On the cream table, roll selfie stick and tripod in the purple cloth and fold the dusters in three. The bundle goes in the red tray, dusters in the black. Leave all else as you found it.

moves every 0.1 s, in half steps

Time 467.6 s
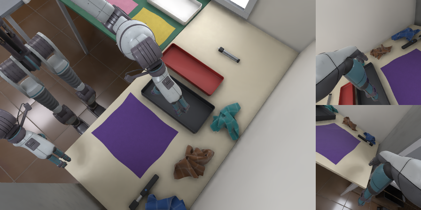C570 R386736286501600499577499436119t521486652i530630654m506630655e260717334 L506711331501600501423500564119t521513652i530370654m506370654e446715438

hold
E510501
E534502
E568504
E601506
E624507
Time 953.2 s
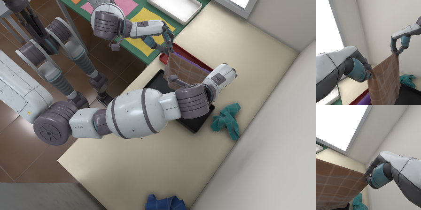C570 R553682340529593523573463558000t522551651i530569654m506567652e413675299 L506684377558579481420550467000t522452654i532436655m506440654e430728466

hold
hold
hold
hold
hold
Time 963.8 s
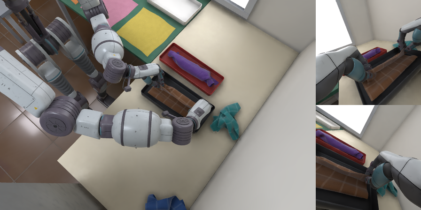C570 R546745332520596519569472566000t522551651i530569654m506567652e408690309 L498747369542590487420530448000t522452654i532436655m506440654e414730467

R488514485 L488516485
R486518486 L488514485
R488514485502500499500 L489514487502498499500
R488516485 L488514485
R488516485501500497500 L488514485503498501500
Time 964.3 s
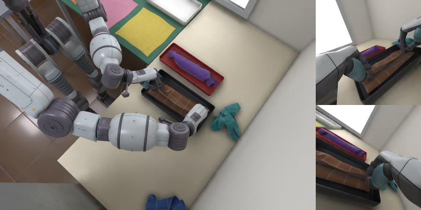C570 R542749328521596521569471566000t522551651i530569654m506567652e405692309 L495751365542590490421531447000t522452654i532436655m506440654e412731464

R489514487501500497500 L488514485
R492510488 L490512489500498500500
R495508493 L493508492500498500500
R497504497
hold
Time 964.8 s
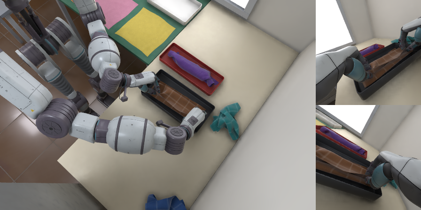C570 R541751326522595521568469566000t522551651i530569654m506567652e403693309 L493753363542590491422531446000t522452654i532436655m506440654e410731460

hold
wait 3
R503500501 Li497516494
Rt501507498i500492498m500500501 L503498501t501484494i497510496m500502498
R503498503t500498501i500499500m500504502 L505498502t500491497i498505498m500498499
R503496503t500492502i500504501m500507502 L505498502t500500499i499495499m500492500
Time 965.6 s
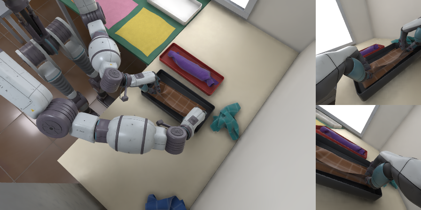C570 R541751326522595521568469566000t522550652i530569654m506569654e404693309 L494753363542590491422531446000t521452654i530435655m506438654e411731461

R504496505i500503500m500505501 L503498503t500498500i499499499m500495501
R503496503t500491501i500506500m500506500 L503496503t500501500i499496499m500493501
R503498503t500497501i500502500m500501500 L503496503m500497501
R503498503t500496500i500504500m500504500 L505498502t501505499i500494499m500495500
R503498503t500498500i500502500m500502500 L505498502t500502500i500499500m500499500
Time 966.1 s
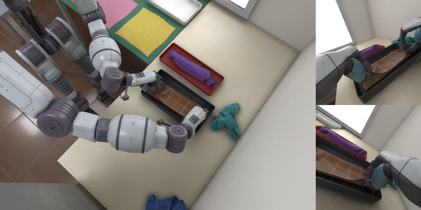C570 R542751327522595521568469566015t522541653i530575654m505576654e404693309 L495752364542590491422531446004t521454653i530429654m506430655e411731461

R503494501t500495500i500505500m500505500 L503494501t500504500i500497501m500496500
R502490499t500498500i500502500m500501500 L500490500
R499486498t500496500i500504500m500504500 L499486496t500506500i500495500m500494500
R497484497t500499500i500502500m500501500 L498484494t500501500i500499500m500499500e509500495
R496482495t500496500i500504500m500504500 L498482494t500503500i500497500m500497500
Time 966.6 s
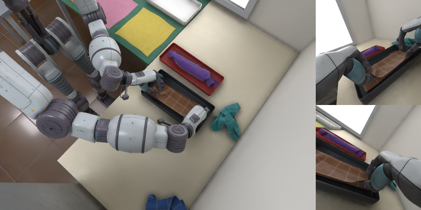C570 R542748327522595521568469566023t521536653i530580654m505580654e404692308 L495750363542590491422531446013t521459653i530425655m506425655e412731460

R495482493t500498500i500501500m500502500 L496482495t500501500i500499500m500499500
R495476491t500496500i500504500m500504500 L494478494t500505500i500495500m500496500
R492470490t500498500i500501500m500501500 L492470490t500501500i500499500m500499500
R489460487t500496500i500504500m500504500 L491460486t500504500i500496500m500497500
R488454485502498499500t500498500i500501500m500502500 L488454483t500501500i500499500m500499500
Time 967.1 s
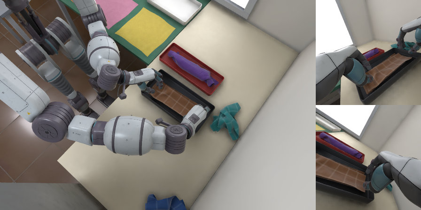C570 R540741325522595521568470566031t521532653i530584654m505584654e401692305 L493743361542590491422531446019t521462653i530422655m506422655e412731457

R488450483t500496500i500505500m500505500 L487452481t500504500i500496500m500496500e509502471
R488452483t500499500i500502500m500501500 L489452481t500501500i500499500m500499500
R489462487t500496500i500504500m500504500e487490475 L491462486t500504500i500496500m500496500
R492470490t500496500i500504500m500504500 L492470490t501506500i500494500m500494500
R495484493i500503500 L496484495t501510500i500491500m500491500
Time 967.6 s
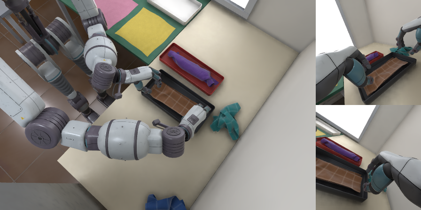C570 R537730321522595522568469567043t521527653i530590654m505590654e398689299 L490732357542590491422531446033t521469653i530415655m506415655e413732451

R500496500500500500500 Li500493500m500493500
hold
Lm500498500
hold
R499498498500502500500 L508496504500504500500
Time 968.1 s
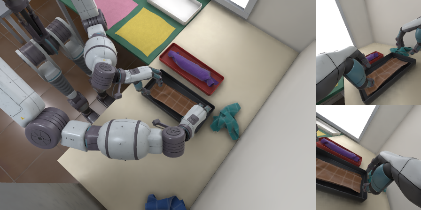C570 R537730321522595522568469567045t521526653i530590654m505591654e398689298 L490732357542590491422531446045t522475653i530410655m506409655e413732450

R498496494499508503500 L522492509503510501500
R499492490499514503500 L543484519505516502500
R500488487497520503500 L562478527506524504500e558490545
R500488483498524505500 L575474531508530506500e573484557
R500488483498526505500 L579474531508532506500e576480560
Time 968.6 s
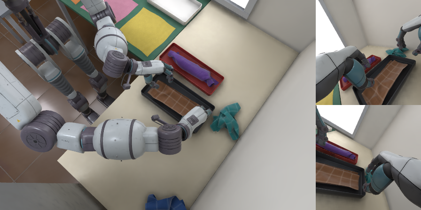C570 R537728318522596517578472556045t521526653i530590654m505591654e395690296 L504727363537592489412531464045t522475653i530410655m506409655e424730459

R500486481498526505500 L579472531508532506500e574476559
R498488482496526506500 L577472532506530506500e573472561
R498486482496526506500 L577472532506530506500
R500484483495526504500 L579470531506530504500
R498492484498526505500 L578478528508532506500
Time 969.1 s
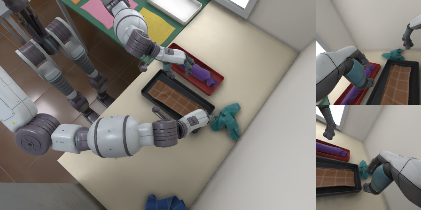C570 R537724313521597509590478537045t521526653i530590654m505591654e391690293 L523720370529595487404528490045t522475653i530410655m506409655e442723474

R502494487498524505500 L579484519508532506500e574456552
R504496488497522503500 L579494508508532504500e573456544
R509502490497522503500 L580504499508532504500e568456535
R509506495499522504500 L578514492508532506500e562458527
R513498493499522503500 L581510488506532504500e564456518
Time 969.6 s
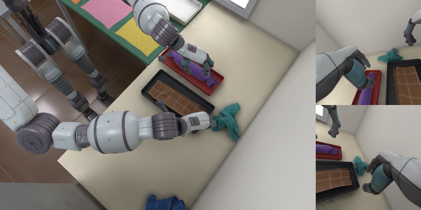C570 R538723310518598504597481518045t521526653i530590654m505591654e391691294 L543720371521597488405523519045t522475653i530410655m506409655e460712483

R510502492499522503500 L579512489506532504500e563454516
R508512493499520504500 L579518489508532506500
R511502494499520503500 L581512488508532506500
R513500493499522503500 L580512487508532506500
R509508495499522503500 L579516489506532504500
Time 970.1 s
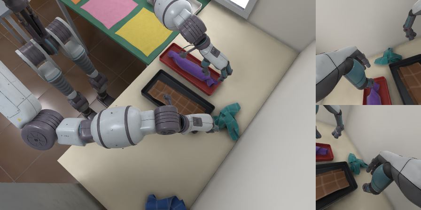C570 R541725308516599501599484500045t521526653i530590654m505591654e393693298 L562723368513599491413515547045t522475653i530410655m506409655e476700485

R510504492499522503500 L579514489506532504500
R508502493499518503500 L571512490506528504500
R507504495499514503500 L556510491505522502500
R503504497499510503500 L534510494503514501500
L516504498
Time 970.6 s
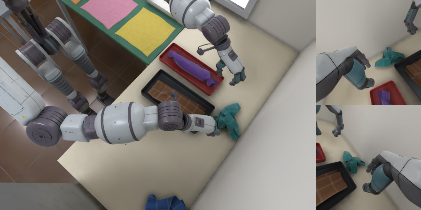C570 R542726306514599499598486487045t521526653i530590654m505591654e396694301 L576725367509599493423511563045t522475653i530410655m506409655e487692481

L502500499500502500500
hold
hold
hold
L502502499
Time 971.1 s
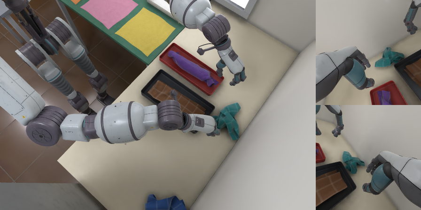C570 R542726306514599498598486487045t521526653i530590654m505591654e396694302 L576725366509599493424511563045t522475653i530410655m506409655e488691481

R502500499
R502502499 L500500500
hold
hold
hold
L502506493497502497500
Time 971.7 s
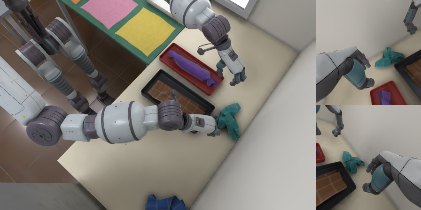C570 R543726306514599498598486487045t521526653i530590654m505591654e396694302 L576725366509599493423511563045t522475653i530410655m506409655e488691481

L503512484494506494500t500501500i500499500
L504524475488512491500
L506528468485516488500i500499500m500499500
L507532466482518485500
L506532464482518485500t500501500i500499500m500499500
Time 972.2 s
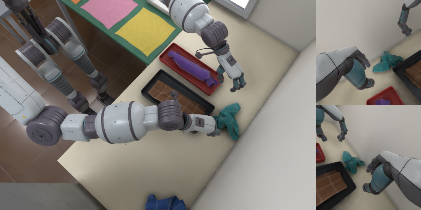C570 R543726306514599498598486487045t521526653i530590654m505591654e396694302 L578731360516597482432523570047t522475653i530409655m506408655e485694480

L509532465482518485500
L508530463482518485500t500501500i500499500m500499500
L508530463482518485500t500501500
L509532465484516484500
L509530471487514488500
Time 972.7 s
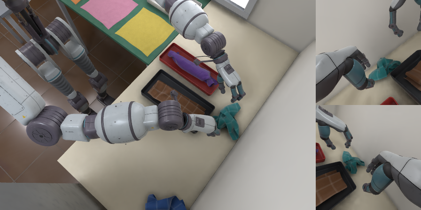C570 R543726306514599498598486487045t521526653i530590654m505591654e396694302 L580737350523592467446540574049t521476653i530407655m506407655e485695478

L507530476488510491500
L505526485
L504526492497502499500
L502524495
L504524494
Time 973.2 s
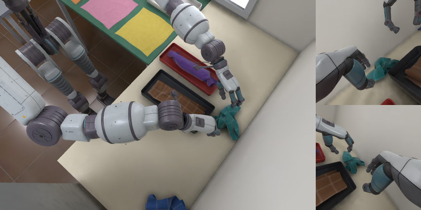C570 R543726306514599498598486487045t521526653i530590654m505591654e396694302 L582745346526588460453547575049t521477653i530407655m506407655e487694476

L504526492
L504524494
L502518495
L501516496
hold
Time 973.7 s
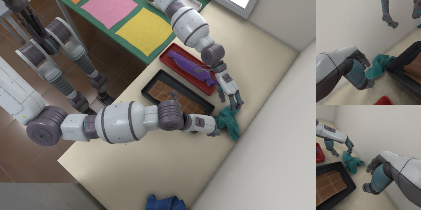C570 R543726306514599498598486487045t521526653i530590654m505591654e396694302 L582750344525588460453547575049t521477653i530407655m506407655e488694473

hold
hold
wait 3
L504502501497500499500
L508504504497498497500
L512506504494498496500
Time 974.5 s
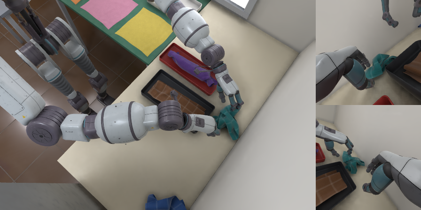C570 R543726306514599498598486487045t521526653i530590654m505591654e396694302 L583751344526587459453548574049t521477653i530407655m506407655e488694473

L514506504492498496500
L518506504492496494500
L521506505492496494500
L516506503494498496500e515482499
L517502500495498498500e511488496
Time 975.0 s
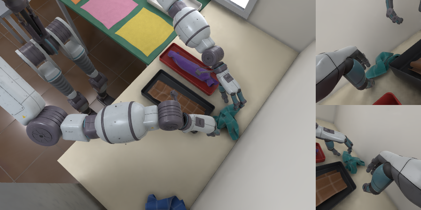C570 R543726306514599498598486487045t521526653i530590654m505591654e396694302 L588752345531584455453555569049t522476653i530407655m506407655e491690473

L507504491497498499500e500504487
L507504489e496510482
L505502485e495510480
L507502485
L505502485t500502500
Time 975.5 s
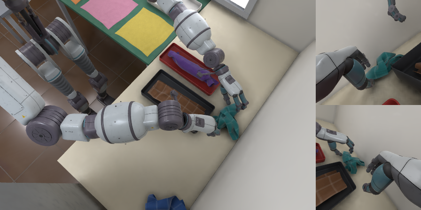C570 R543726306514599498598486487045t521526653i530590654m505591654e396694302 L590752343532583454453556568048t522476653i530407655m506407655e491691469

R500500500 L505502485
L505502485
L505502485
L504502486
L504500486t500503501
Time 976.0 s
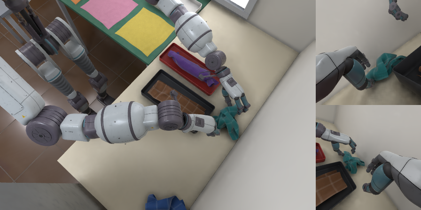C570 R542726306514599498598486487045t521526653i530590654m505591654e396694302 L591752339532583454453556568049t521476653i530407655m506407655e492692465

L502498487
L501498485
L500498487
L499498492t500501500
hold
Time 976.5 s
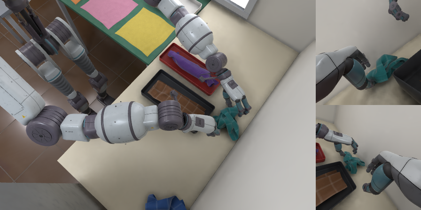C570 R542726306514599498598486487045t521526653i530590654m505591654e396694302 L591752337532583454453556568050t521478654i530407655m506407655e492692463

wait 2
Lt500498500i500501500m500501500
hold
L498502501t500496500i500503500m500503500
Lt501495499i500504499m500502499
L496502501t500498500i500502500m500502500
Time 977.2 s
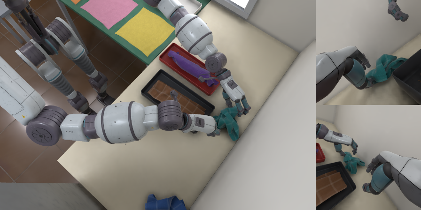C570 R543726306514599498598486487045t521526653i530590654m505591654e396694302 L591752337532583454453556568043t521474653i530411654m506410654e492692463

L496502501
Lt500496500i500503500m500502500
L496502501t500499500i500502500
L496502501t500496500i500504500m500504500
Lt500495500i500504500m500505500
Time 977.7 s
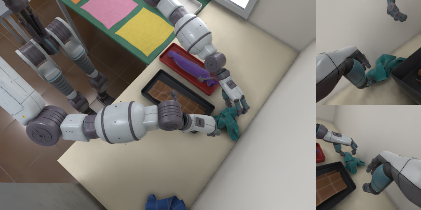C570 R543726306514599498598486487045t521526653i530590654m505591654e396694302 L590752337532583454453556568037t521471653i530414655m506413654e491692464

L496502501i500505500m500505500
L496502501t500495500i500504500m500505500
L496504501t500495500i500505500m500505500
L498502501t500495500m500504500
L496502501t500495500i500505500m500505500
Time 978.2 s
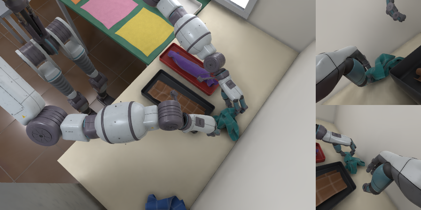C570 R543726306514599498598486487045t521526653i530590654m505591654e396694302 L590753337532583454453556568022t522463654i530421655m506421654e491693464

Lt500496499i500503499m500501500
L497502503t501489497i500508498m500504499
Lt501483495i500512497m500506498
L496502501t501484495i500511497m500506498
Lm500504499
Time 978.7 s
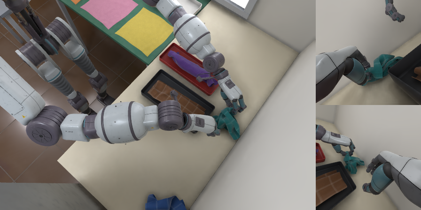C570 R543726306514599498598486487045t521526653i530590654m505591654e396694302 L589753338532583454453556568002t522451651i530430653m506427653e490693465

L496502501t501491497i500507498m500503499
L499502503m500503499
L497502503t501490497m500503499
Li499508497m500503499
L498502501t501489496m500503499
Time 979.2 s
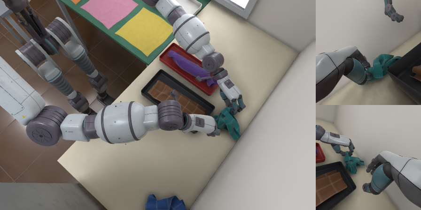C570 R543726306514599498598486487045t521526653i530590654m505591654e396694302 L588753338532583454453556568001t523451651i530430653m506429653e490694465

hold
hold
L500500500
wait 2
L500494500
L499488498
L497480497501498502500
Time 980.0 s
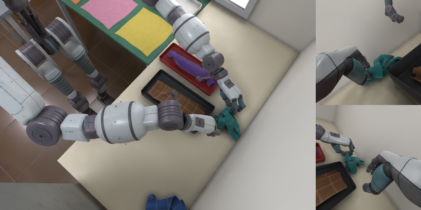C570 R543726306514599498598486487045t521526653i530590654m505591654e396694302 L588753338532583454453556568001t522451651i529430653m506429653e489694465

L497478499503496501500
L497474499503496501500
L498472501503496501500
L497468497503496503500
L492468496505496502500
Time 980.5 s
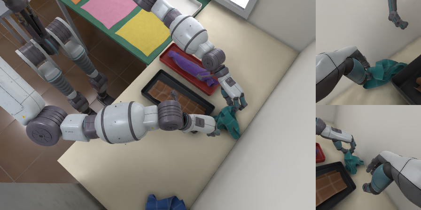C570 R543726306514599498598486487045t521526653i530590654m505591654e396694302 L587746338532584456450554568001t522451651i529430653m506429653e483701463

L489460493506496504500
L484456491506496504500
L482454491506496504500
L480456492508496504500
L482454491506496504500
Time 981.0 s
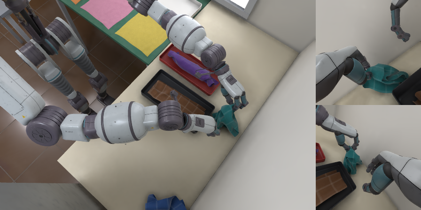C570 R543726306514599498598486487045t521526653i530590654m505591654e396694302 L583735336530588462446548569001t522451651i529430653m506429653e478705460

L482454491506496506500i500509497
L482454491506496506500
L482456491506496504500
L485464493506498504500m500503499
L490474495505498502500
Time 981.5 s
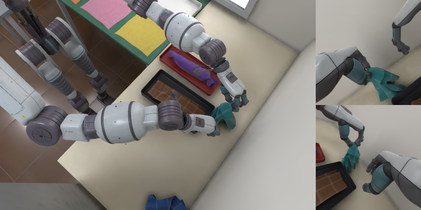C570 R543726306514599498598486487045t521526653i530590654m505591654e396694302 L579725334527591468442542569001t522451651i529431653m506430653e478706457

L495484498t501488496
L497496499
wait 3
Lm501503499
hold
L500502500
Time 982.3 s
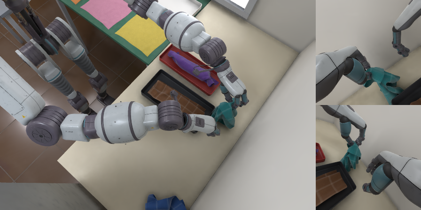C570 R543726306514599498598486487045t521526653i530590654m505591654e396694302 L578723334527591469441541569001t522451651i529430653m506430653e478706456

hold
hold
hold
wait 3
Re503514520
Re505530543
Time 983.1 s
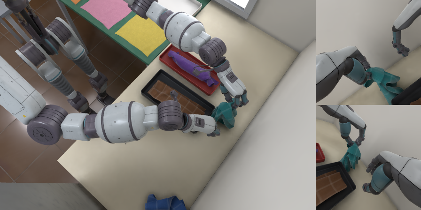C570 R543726306514599499598486487045t521526653i530590654m505591654e396695303 L578723334527591469441541569001t522451651i529430653m506430653e478706456

Re508538559
R501500502e509534562
Re510528558
hold
hold
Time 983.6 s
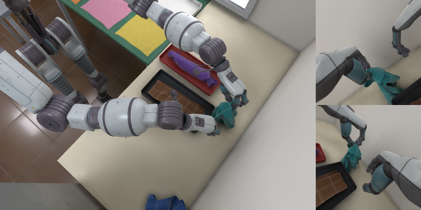C570 R542726307514599499598486487045t521526653i530590654m505591654e398702316 L578723334527591469441541569001t522451651i529430653m506430653e478706456

hold
hold
hold
hold
R500500500
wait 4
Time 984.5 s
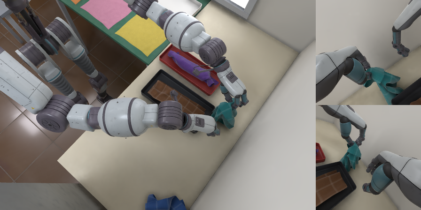C570 R543726306514599498598486487045t521526653i530590654m505591654e398702316 L578723334527591469441541569001t522451651i529430653m506430653e478706456

R491496493 L499492496
R480494486499500498500e477502478 L497482491
R468490475499502496500e461498456 L494466483
R460490470501502496500e450494441 L490458478
R454488465501502496500e446492436 L489454476
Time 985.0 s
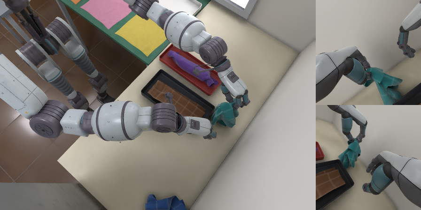C570 R537724302516599497598484486045t521526653i530590654m505591654e391702309 L577718331527591469441541569001t522451651i529430653m506430653e479705454

R454490465501500496500e446498449 L491454475
R454490467501500496500e450504467 L492456477
R457488469501502496500e452508477 L492454477
R456486467499502496500 L492452477
R455490467499502496500 L492454477
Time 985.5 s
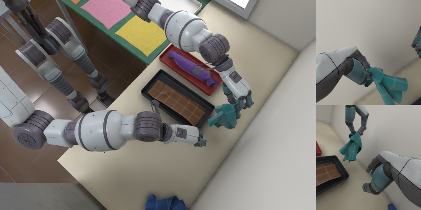C570 R526721294520598497597480485045t521526653i530590654m505591654e379703299 L575706325527591469441541569001t522451651i529430653m506430653e482703449

R455488467501502496500 L492456477
R456488467500502494500 L492454477
R459488468 L485458476
R460490470499502496500 L479462471
R465488472499502496500 L471468466500502500500
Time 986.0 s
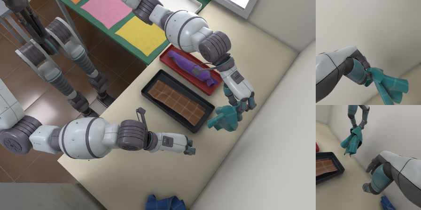C570 R515718286524597495595475483045t521526653i530590654m505591654e367704295 L572695319527591469441541569001t522451651i529430653m506430653e484701443

R465494474499504496500 L466474465
R468492475 L462476465
R466490476501504497500 L459474463497502499500
R466490476501504496500 L461476463
R466492476499504496500 L462474465
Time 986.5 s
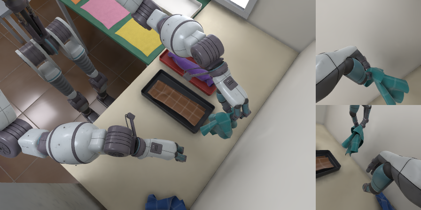C570 R507716279527596494594472480045t521526653i530590654m505591654e357705293 L562689310527591468442542570001t522451651i529430653m506430653e483701436

R468490475499504496500 L461474463
R466492476499504498500 L462476465500502500500
R466494476499504498500 L461478463
R468490475499504496500 L462474465497502499500
R467490473499504496500 L461474463
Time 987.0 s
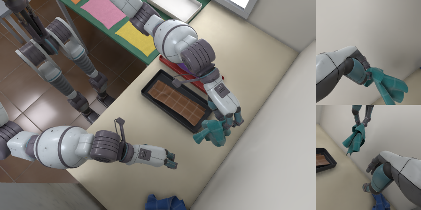C570 R499713273530595492592469478045t521526653i530590654m505591654e349705291 L553683301527590467443543570001t522451651i529430653m506430653e481701428

R466492476501502496500 L460476465
R466490476499502496500 L459476463499502498500
R468490475499504496500 L462474465
R474494481 L470480470
R480496486 L480484479
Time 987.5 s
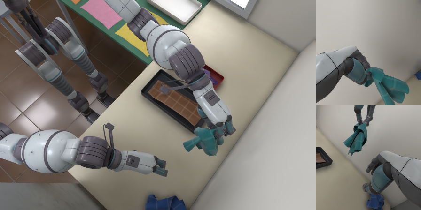C570 R491711267533594491591466475045t521526653i530590654m505591654e340704289 L543677292528590466444544570001t522451651i529430653m506430653e479701420

R491496493500502500500 L488494489
hold
R500500500
hold
R500500500
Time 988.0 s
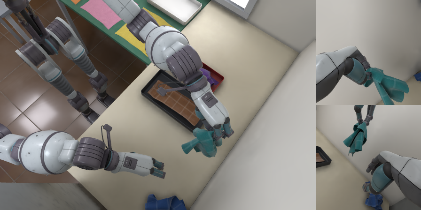C570 R489711266533594491590466474045t521526653i530590654m505591654e339704289 L542676291528590466444544570001t522451651i529430653m506430653e479701418

hold
hold
hold
hold
hold
